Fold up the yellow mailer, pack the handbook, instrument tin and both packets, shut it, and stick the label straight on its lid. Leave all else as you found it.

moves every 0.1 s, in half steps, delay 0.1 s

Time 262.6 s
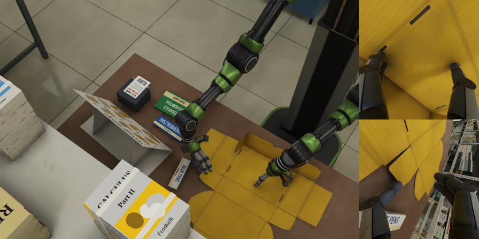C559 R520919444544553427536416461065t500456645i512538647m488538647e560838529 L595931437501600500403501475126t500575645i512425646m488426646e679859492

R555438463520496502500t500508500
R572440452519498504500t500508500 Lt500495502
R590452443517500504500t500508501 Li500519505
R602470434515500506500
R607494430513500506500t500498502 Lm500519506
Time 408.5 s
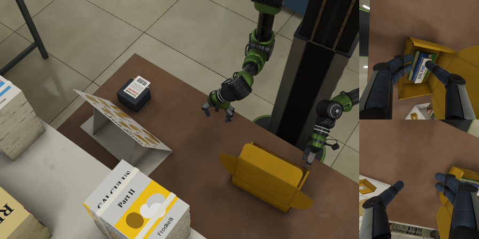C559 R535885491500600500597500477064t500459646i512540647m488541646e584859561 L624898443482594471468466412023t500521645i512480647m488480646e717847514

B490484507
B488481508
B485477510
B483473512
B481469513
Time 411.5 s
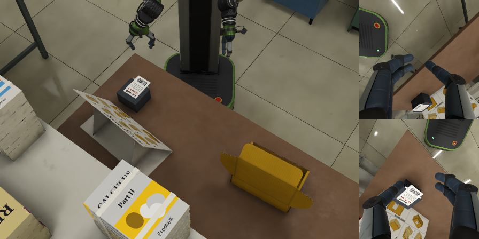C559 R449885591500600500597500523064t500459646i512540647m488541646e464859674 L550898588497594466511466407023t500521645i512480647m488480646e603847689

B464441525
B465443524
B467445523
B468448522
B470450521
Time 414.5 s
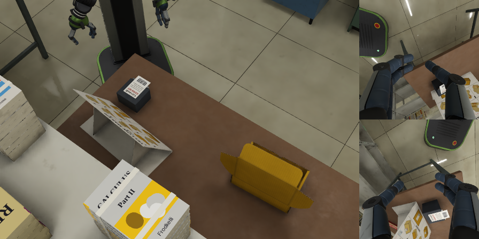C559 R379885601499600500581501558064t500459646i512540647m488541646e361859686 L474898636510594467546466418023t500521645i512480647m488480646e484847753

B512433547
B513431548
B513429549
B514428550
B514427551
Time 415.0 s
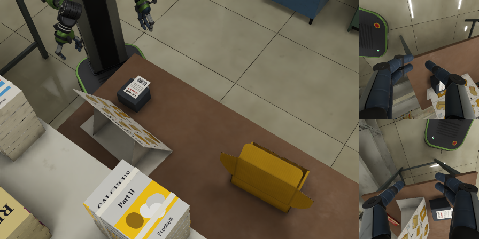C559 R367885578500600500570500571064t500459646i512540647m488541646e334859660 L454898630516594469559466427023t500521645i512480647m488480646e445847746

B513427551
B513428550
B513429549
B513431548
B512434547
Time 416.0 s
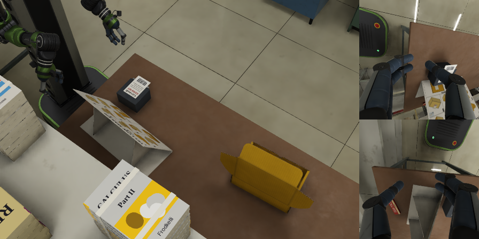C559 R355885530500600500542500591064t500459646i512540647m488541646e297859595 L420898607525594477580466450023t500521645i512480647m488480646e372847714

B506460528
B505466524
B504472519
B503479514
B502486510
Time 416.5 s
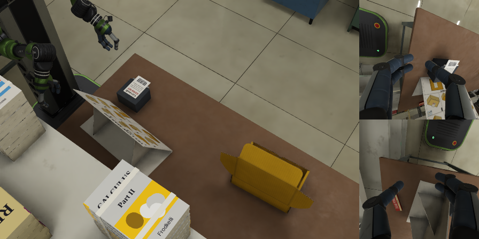C559 R354885516500600500534500594064t500459646i512540647m488541646e291859575 L413898599527594479584466457023t500521645i512480647m488480646e354847700

B501493505
hold
hold
hold
hold
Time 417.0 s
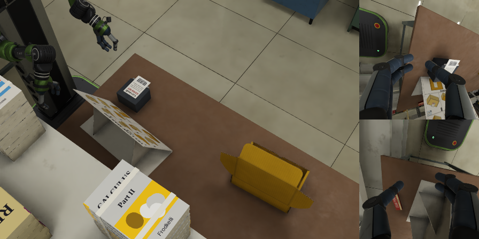C559 R355885515500600500533500594064t500459646i512540647m488541646e290859571 L412898599527594479585466459023t500521645i512480647m488480646e351847698

hold
R501502492
R522506465498502499500
R545510433
R563514408497504501500
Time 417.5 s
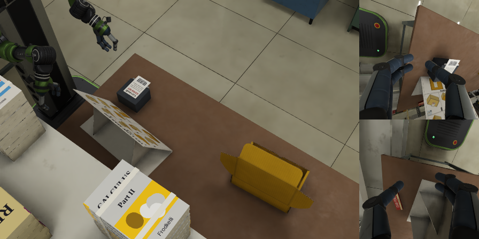C559 R356886513500600499533501594064t500459646i512540647m488541646e291859571 L412898598527594479585466459023t500521645i512480647m488480646e351847698

R570516394
R572518388497502501500
R571520388496502499500
R569522387
R570524390
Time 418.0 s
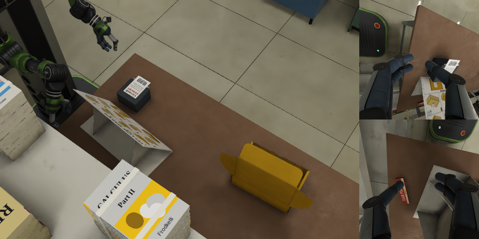C559 R370890492499600499535502594064t500459646i512540647m488541646e309860560 L412898598527594479585466459023t500521645i512480647m488480646e351847698

R569526391500500500500
R569532391
R568540393503498499500
R565548396
R560562403501498496500
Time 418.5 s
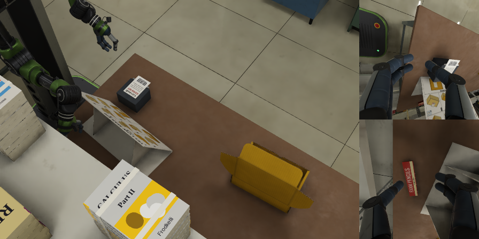C559 R384896470499600500535501594064t500459646i512540647m488541646e325855544 L412898598527594479585466459023t500521645i512480647m488480646e351847698

R554574414501498496500
R543594433501498496500
R530602454
R516582476
hold
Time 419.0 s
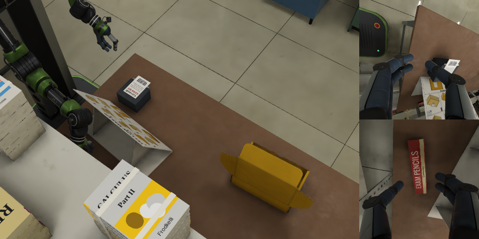C559 R394913455500600502534498594064t500459646i512540647m488541646e337847531 L412898598527594479585466459023t500521645i512480647m488480646e351847698

hold
hold
hold
R499500502
R499504502
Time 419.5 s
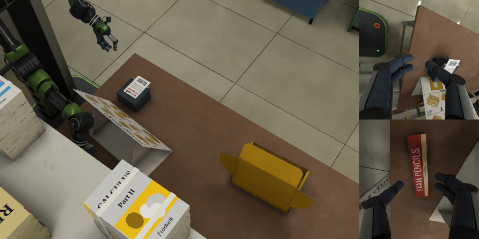C559 R394917454500600501534499594064t500459646i512540647m488541646e338845529 L412898598527594479585466459023t500521645i512480647m488480646e351847698

R495526502
R490552503500498500500
R490572503
R493578502
R497562501
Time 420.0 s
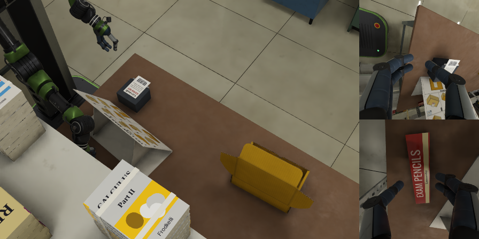C559 R393925454500600501533499594064t500459646i512540647m488541646e339845528 L412898598527594479585466459023t500521645i512480647m488480646e351847698

R497540501
hold
Rt500499500
hold
hold
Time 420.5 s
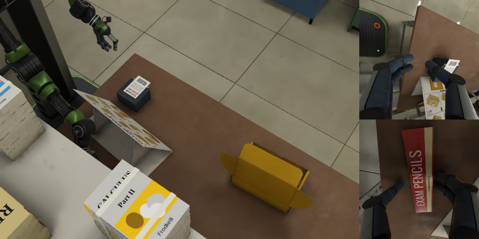C559 R393931454500600501533499594064t500459645i512540646m488541646e341843526 L412898599527594479585466459023t500521645i512480647m488480646e351847698

hold
Rt500508500i500492500m500491500
R497504503t500512500i500488500m500488500
Ri500488500m500488500
Rt500512500i500488500m500489500
Rt500505500i500496500m500497500
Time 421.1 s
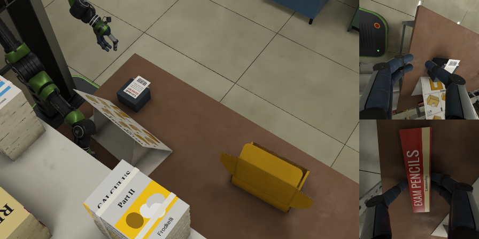C559 R393931454500600500533499594045t500468645i512530646m488530646e341843526 L412898598527594479585466459023t500521645i512480647m488480646e351847698

Rt500513497i500491498m500491498
Rt500522492i500485495m500485495
Rt500523492i500483495m500483495
R497496503t500523492i500482495m500482495
R497462503t500522493
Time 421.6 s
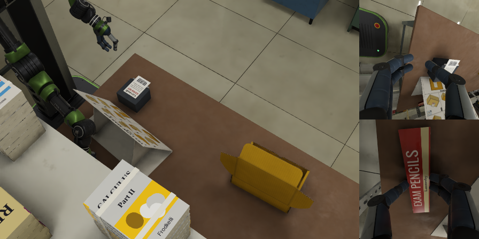C559 R393931454501600501533499594038t500472644i512527646m488527646e341843526 L412898598527594479585466459023t500521645i512480647m488480646e351847698

R499422504
R502384507
R501370513500502500500
R501366520
R504368523
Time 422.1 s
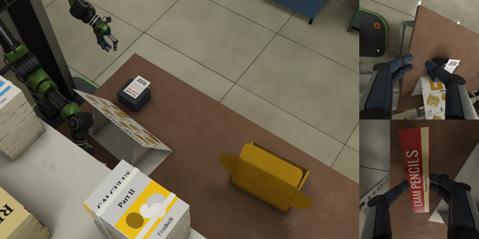C559 R393914455501600501534499594038t500472644i512528646m488527646e337846530 L412898598527594479585466459023t500521645i512480647m488480646e351847698

R506370528
R508370531500502500500
R510370536
R510372542500500500500
R513374545500496500500
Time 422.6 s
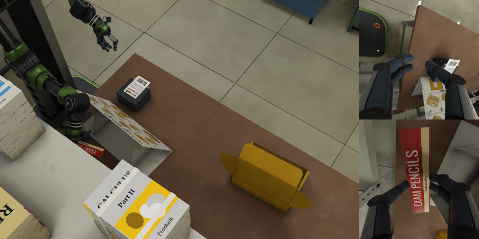C559 R395889461501600500535500594038t500472644i512528646m488527646e336848534 L412898598527594479585466459023t500521645i512480647m488480646e351847698

R514376548500492500500
R520380555501486498500
R524384561501480498500
R529390569501470498500
R533396577500460500500
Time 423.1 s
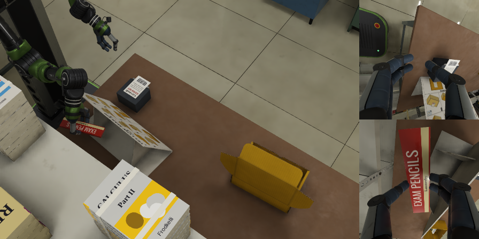C559 R399865471502600500527500596038t500472644i512528646m488527646e340847535 L412898598527594479585466459023t500521645i512480647m488480646e351847698

R539404583501450503500
R541416584500446504500
R532440563500458504500
hold
R505486515
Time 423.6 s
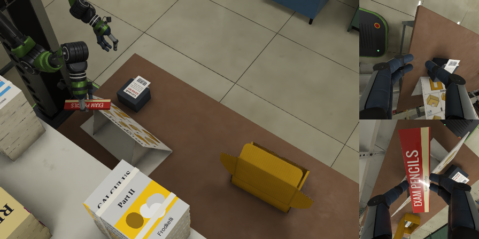C559 R406849486500600500496500600038t500472644i512528646m488527646e346845538 L412898598527594479585466459023t500521645i512480647m488480646e351847698

hold
hold
hold
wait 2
R497498503
hold
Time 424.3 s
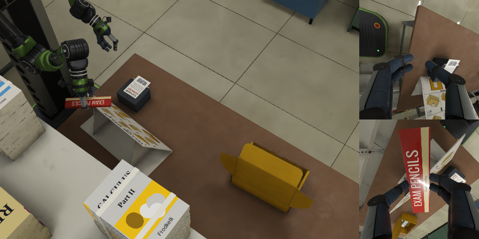C559 R407848486500600500494500600038t500472644i512528646m488527646e347845538 L412898598527594479585466459023t500521645i512480647m488480646e351847698

hold
hold
hold
B500503498
B499509494
B498516489
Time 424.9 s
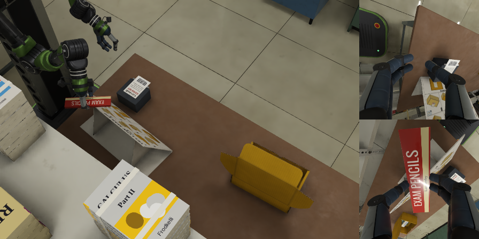C559 R406848487500600500495500600038t500472644i512528646m488527646e347845539 L412898598527594479584466458023t500521645i512480647m488480646e351847698

B497523484
B497530479
B496536475
B496542471
B495547467
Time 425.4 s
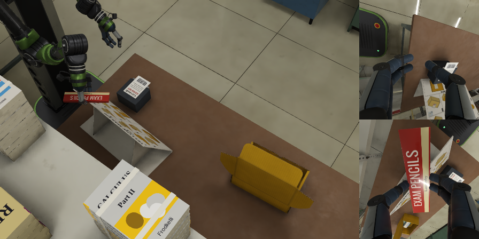C559 R404848494500600500502500600038t500472644i512528646m488527646e348845548 L418898605526594477581466452023t500521645i512480647m488480646e363847707

B495552463
B495556461
B495560458
B494564455
B494567453
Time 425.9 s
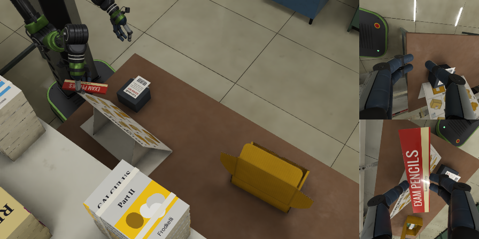C559 R401848507500600500516500599038t500472644i512528646m488527646e353845568 L431898615522594474574466441023t500521645i512480647m488480646e389847723

B494569452
B494571451
B494572449
B494572449
B494572450
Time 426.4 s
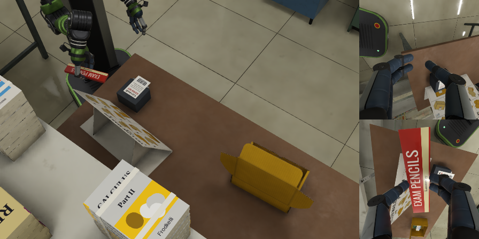C559 R400848525500600500533500594038t500472644i512528646m488527646e364845593 L449898626517594470562466429023t500521645i512480647m488480646e427847740

B494571451
B495569451
B495567453
B495564455
B494560458
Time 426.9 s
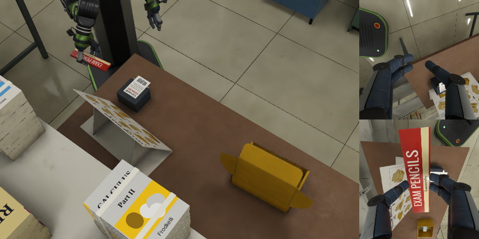C559 R403848542500600500549500587038t500472644i512528646m488527646e379845616 L469898633512594468549466419023t500521645i512480647m488480646e467847749

Rt500521494i500481495m500481495 B495556460
B495552463
B495547467
B495541471
B496535475
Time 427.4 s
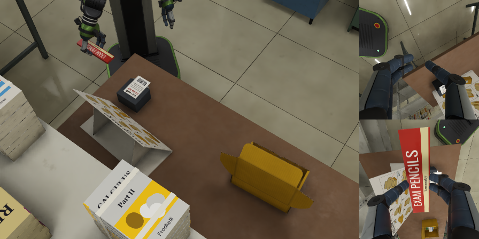C559 R407848555500600500561500580038t500471644i512527646m488527646e394845632 L484898636507594466537466414023t500521645i512480647m488480646e499847751

B497529480
B498523484
B498516489
B499510493
hold
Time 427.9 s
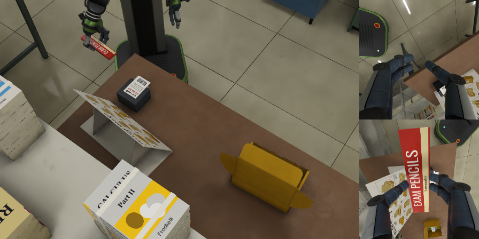C559 R409848560500600500565500576038t500471645i512527646m488527646e402845639 L491898636505594466532466411023t500521645i512480647m488480646e516847750

B502503499
B503506498
B506511496
B508514495
B510518494
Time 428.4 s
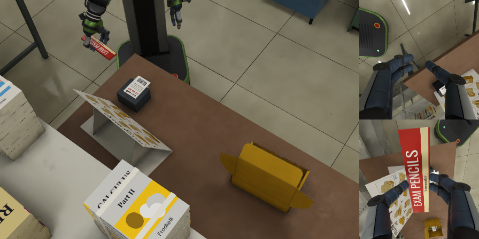C559 R410848559500600500566500575038t500471645i512527646m488527646e404845638 L493898635505594466531466411023t500521645i512480647m488480646e519847749

B512523492
B514527490
B516530489
B517533488
B520536486
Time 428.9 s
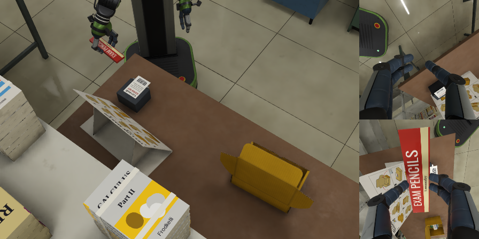C559 R420848555500600500569500573038t500471645i512527646m488527646e415845635 L505898628504594466528466410023t500521645i512480647m488480646e533847741

B522540485
B523543484
B525546483
B527549482
B528552481
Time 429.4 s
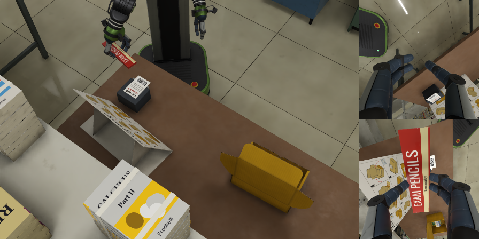C559 R434848548500600500573500569038t500471645i512527646m488527646e433845628 L523898615502594466523466409023t500521645i512480647m488480646e557847728

B529554480
B531556479
B533559478
B534561478
B534563477
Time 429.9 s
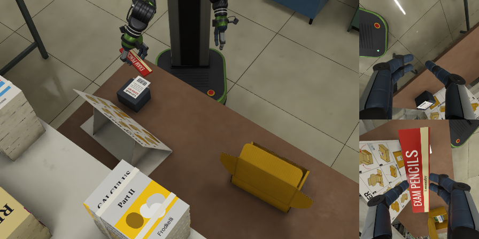C559 R453848537500600500578500563038t500471645i512527646m488527646e457845617 L547898598499594466516466407023t500521645i512480647m488480646e589847708

B535564476
B536565475
B537566476
B537567475
B538568475
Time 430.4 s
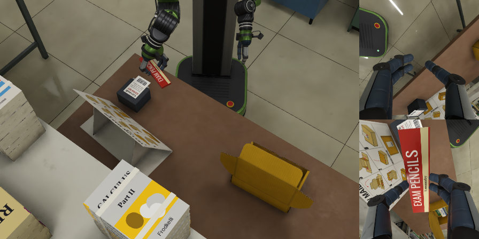C559 R473848523500600500583500556038t500471645i512527646m488527646e485845602 L572898575496594466507466406023t500521645i512480647m488480646e623847681

B538569475
B538569475
B538569474
B538568474
B537568475
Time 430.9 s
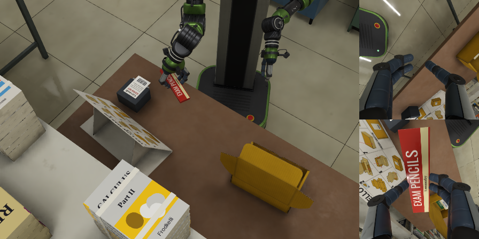C559 R494848505500600500588500548038t500471645i512527646m488527646e512845584 L597898548493594466499466406023t500521645i512480647m488480646e657847649

B537567475
B537567475
B536565476
B535564477
B535562477
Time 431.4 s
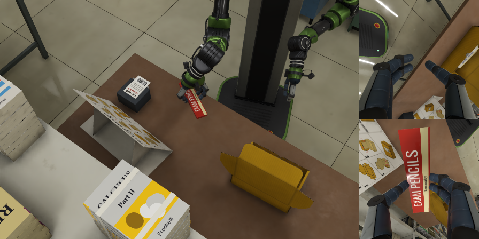C559 R511848487500600500592500540038t500471645i512527646m488527646e537845563 L618898520490594467490466406023t500521645i512480647m488480646e688847615

B534561477
B532559478
B531557479
B530554480
B528552481
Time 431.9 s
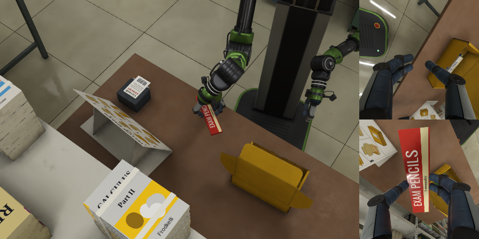C559 R526848469500600500595500532038t500471645i512527646m488527646e558845543 L635898494487594468483466407023t500521645i512480647m488480646e712847582

B526549482
B525546483
B524543484
B522540485
B520536486
